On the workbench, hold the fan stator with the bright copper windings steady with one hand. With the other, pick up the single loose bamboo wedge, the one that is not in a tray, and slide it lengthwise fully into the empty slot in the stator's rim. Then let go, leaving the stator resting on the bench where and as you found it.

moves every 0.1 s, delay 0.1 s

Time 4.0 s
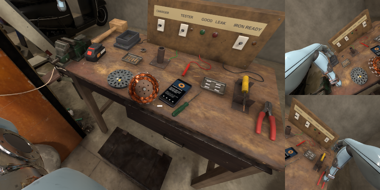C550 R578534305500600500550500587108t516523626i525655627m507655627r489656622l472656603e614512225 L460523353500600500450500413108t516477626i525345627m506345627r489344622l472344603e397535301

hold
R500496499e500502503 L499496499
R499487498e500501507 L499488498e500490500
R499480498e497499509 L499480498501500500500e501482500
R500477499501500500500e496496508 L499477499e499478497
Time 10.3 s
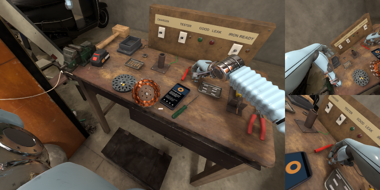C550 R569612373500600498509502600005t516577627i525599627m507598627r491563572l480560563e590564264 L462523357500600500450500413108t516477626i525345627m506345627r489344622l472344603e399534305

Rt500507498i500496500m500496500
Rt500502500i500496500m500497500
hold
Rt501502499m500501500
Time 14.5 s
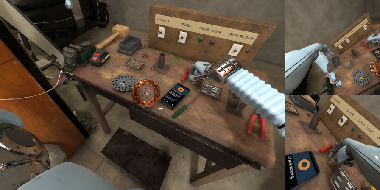C550 R565612369500600498509502600005t516577627i525599627m506599627r490563572l479560563e591565262 L462523357500600500450500413108t516477626i525345627m506345627r489344622l472344603e399534305

Ri500496500m500496500
Rt500503500m500497500
hold
Rt500504500
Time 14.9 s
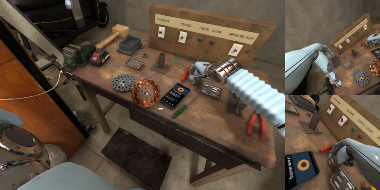C550 R565612369500600499509501600001t516576626i525594627m506594627r490563572l479560563e591565262 L462523357500600500450500413108t516477626i525345627m506345627r489344622l472344603e399534305

Rt500499500
Rt500498500
Rt500506498
Rt500504499
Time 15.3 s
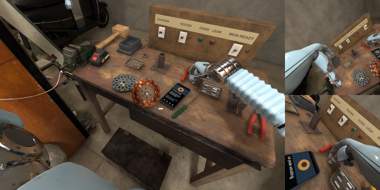C550 R565612369500600498509502600000t516577627i525593627m506593627r490563572l479560563e591565262 L462523357500600500450500413108t516477626i525345627m506345627r489344622l472344603e399534305

Rt500497500
Rt500493502i500499500m500499500r500500499l501500499
Rt501505497i499494498m500493497r500500496l501500497
Rt501510495l501500496
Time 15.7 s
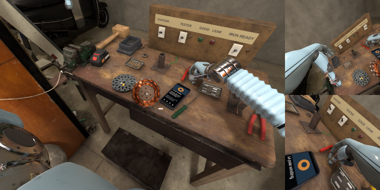C550 R565613369500600499509501600000t516576627i525593627m506593627r490563572l479560563e591565262 L462523357500600500450500413108t516477626i525345627m506345627r489344622l472344603e399534305

Ri498493498m499491498r500500496
Rt501506497i499497499m499498499r500500496l501500497
Rt501506498m499498499r500500496l501500497
Rt500494503i501504502m501506502r500501505l501500504
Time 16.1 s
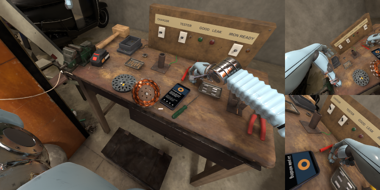C550 R565613369500600498509502600000t516580623i525589626m506588625r491563567l479561558e591565262 L462523357500600500450500413108t516477626i525345627m506345627r489344622l472344603e399534305

hold
hold
hold
R500502497
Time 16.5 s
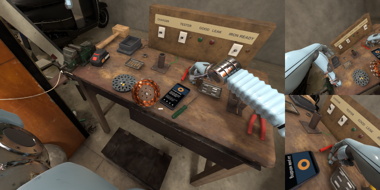C550 R565613369500600498509502600000t516575626i525591627m507593627r491563572l480561562e591565262 L462523357500600500450500413108t516477626i525345627m506345627r489344622l472344603e399534305

R500502493
R500502492t500502500i499498499m499496498r499500498l500500499
R500502492t501509498i498493498m499492497r499499496l500500497
R500500495t501516495i497489496m499489495l501500496
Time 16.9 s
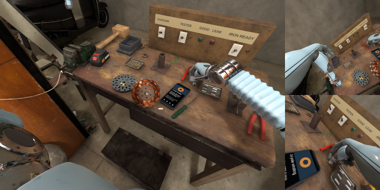C550 R565612367500600499509501600001t516575626i525592627m507593627r491563572l479561562e592565260 L462523357500600500450500413108t516477626i525345627m506345627r489344622l472344603e399534305

R500497498r500500496l502500496
R500489500t501512495r500500496l501500496
R500483500m498495498r500500496
R500488499t500494502i501505502m499506503r500501505l501500505
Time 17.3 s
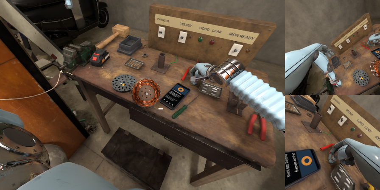C550 R565611366500600498509502600000t516580625i524588626m507587625r491562567l479561557e593565259 L462523357500600500450500413108t516477626i525345627m506345627r489344622l472344603e399534305

Rm500506503
R500499500500499500500t500494502i501504501
hold
R500499500
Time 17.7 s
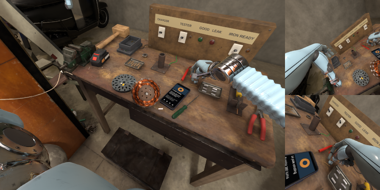C550 R565608366500600498509502600001t516575626i525593628m507592627r491563571l480561562e594563260 L462523357500600500450500413108t516477626i525345627m506345627r489344622l472344603e399534305

hold
Rt500503500i499496499m500496498r500500498l500500499
Rt501510497i498492497m499492496r500499496l500500497
Rt501517495i497489496m499489495l501500496
Rt501515495r500500496l501500496
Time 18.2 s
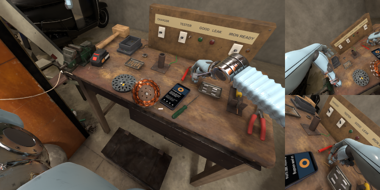C550 R565607366500600498508502600000t516579625i524588626m507587625r491563568l479561559e594563260 L462523357500600500450500413108t516477626i525345627m506345627r489344622l472344603e399534305

Rt501508498i498495498m499496498r500500497
R500498500t500504498i500499499m499499499r499500499
R500496500t500498500i501507501m499508502r499500502l501500502
R500495499t500495501i503514502m500515503l501499504
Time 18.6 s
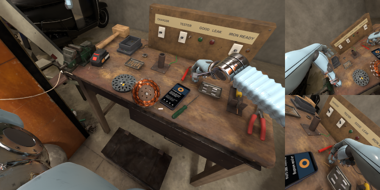C550 R565607366500600498508502600000t516579625i524589626m507588625r491562566l479561557e594563260 L462523357500600500450500413108t516477626i525345627m506345627r489344622l472344603e399534305

R500496499t500494502i502514502m500515503r500500503l501499504
R500497500t499494501i501509501m500510501r500500503l500500502
Rt499496501r500501502l501501502
Rt500498501i499501500
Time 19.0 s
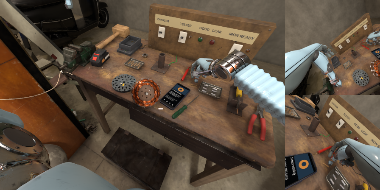C550 R565605366500600498508502600015t516573627i526604628m507604627r491562571l479560562e594562260 L462523357500600500450500413108t516477626i525345627m506345627r489344622l472344603e399534305

Rt500499501i499500500m500499500
Rt500498501m500499500
R501503498t500501499
R501508497500501500500
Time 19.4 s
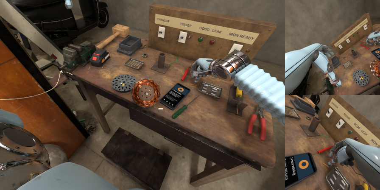C550 R565606366500600498508502600015t516572628i525604628m507603627r491563571l480561562e594562260 L462523357500600500450500413108t516477626i525345627m506345627r489344622l472344603e399534305

R502512497
R502515497
R501513498
R500509499
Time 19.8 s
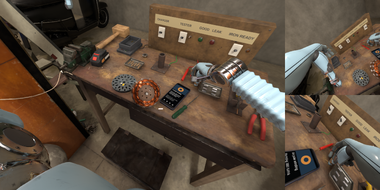C550 R566612365500600498509502600013t516574626i525604628m507603627r491563571l480561562e594566258 L462523357500600500450500413108t516477626i525345627m506345627r489344622l472344603e399534305

R500504499
Rt500501500
hold
Rt500502500i500497500m500497500
Rt500505500i500495500m500495500
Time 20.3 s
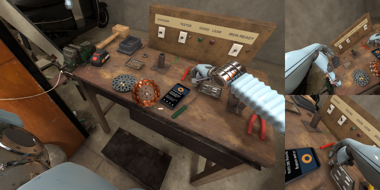C550 R566612365500600499509501600013t516574627i525604627m507603627r491563571l480561562e594566258 L462523357500600500450500413108t516477626i525345627m506345627r489344622l472344603e399534305

Rt500505500m500495500
Rt500502500i500495500m500495500
Rt501502499i500495500m500495500
Rt501507498i500495500m500496500
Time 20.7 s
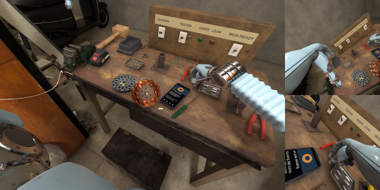C550 R566612365500600498509502600004t516577627i525598627m507597627r491563571l480561562e594566258 L462523357500600500450500413108t516477626i525345627m506345627r489344622l472344603e399534305

Rt501506498i500500499m500500499
Rt501513496i499496499m500496498r500500497l500500498
Rt502518492i498492497m499491496r500499496l501500496
Rt502519491i498490497m499489496
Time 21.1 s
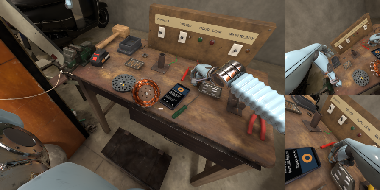C550 R566613365500600498509502600000t516586624i525594626m507594626r491563569l479561560e594566258 L462523357500600500450500413108t516477626i525345627m506345627r489344622l472344603e399534305

Rt502516492r500500496l501500496
Rr500500496l501500497
R499502498r499500496l500500497
R499502495r499500496l500500497
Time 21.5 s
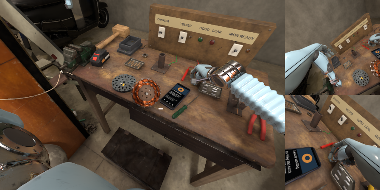C550 R566613365500600498509502600000t516587624i526593626m506594626r491562565l480561556e594566258 L462523357500600500450500413108t516477626i525345627m506345627r489344622l472344603e399534305

R499502492r499500496l500500497
R499501492r500500496l500501497
R500500494r500501497l500501497
R501498497
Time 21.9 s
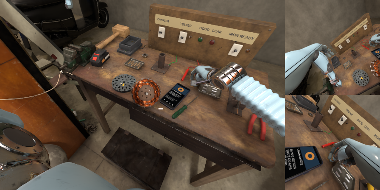C550 R565613362500600499509501600000t516587624i526593626m506594627r491562561l478562553e595567257 L462523357500600500450500413108t516477626i525345627m506345627r489344622l472344603e399534305

R500491499r499502498
R499483500
R500486500
Rr500502499l501500499
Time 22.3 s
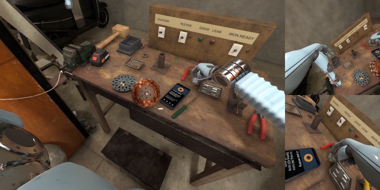C550 R565608362500600498509502600000t516587624i526593626m506594627r490564558l478562551e596565256 L462523357500600500450500413108t516477626i525345627m506345627r489344622l472344603e399534305

hold
hold
R499488495500498500500e506491497
R500479488500495500500e513486492
R501485476500489500500e520490480
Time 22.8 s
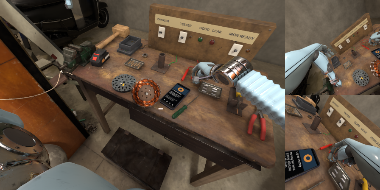C550 R565606361500600498508502600000t516587624i526593626m506594627r490565558l478562551e597563256 L462523357500600500450500413108t516477626i525345627m506345627r489344622l472344603e399534304

R501497467500484500500e524495470
R501501463500482500500
R500502462500481501500
R500502462500481501500
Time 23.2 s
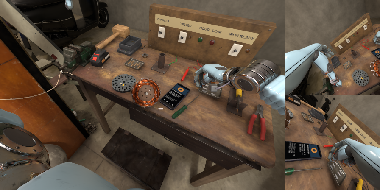C550 R565602348501600499487501599000t516587624i526593626m506594627r490565558l478562551e607560245 L462523357500600500450500413108t516477626i525345627m506345627r489344622l472344603e399534305

R500502462499482500500
R500501462499482500500
R500501463499481501500
R501502463499481501500
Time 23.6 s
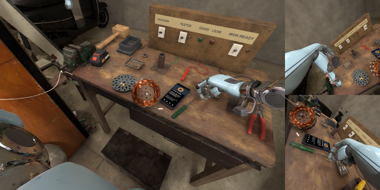C550 R565603331501600500460501592000t516587624i526593626m506594627r490565558l478562551e614556231 L462523357500600500450500413108t516477626i525345627m506345627r489344622l472344603e399534305

R501502462500481501500
R500501462500482501500
R500501463499482501500
R500502463499481501500
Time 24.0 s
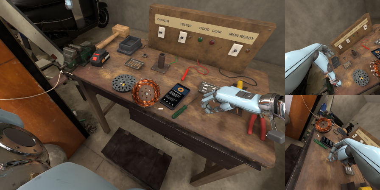C550 R565603315501600500436500577000t516587624i526593626m506594627r490565558l478562551e618553218 L462523357500600500450500413108t516477626i525345627m506345627r489344622l472344603e399534305

R500503463500481500500
R501507466500483500500
R500512472499486501500
R500518484499492501500e499505495
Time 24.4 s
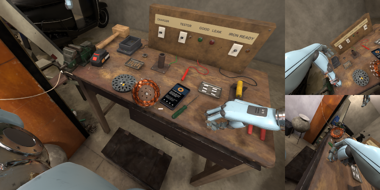C550 R565606298501600501416500554000t516587624i526593626m506594627r490565558l478562551e618554208 L462523357500600500450500413108t516477626i525345627m506345627r489344622l472344603e399534305

R500519494499497500500
R501512498
hold
R500500500
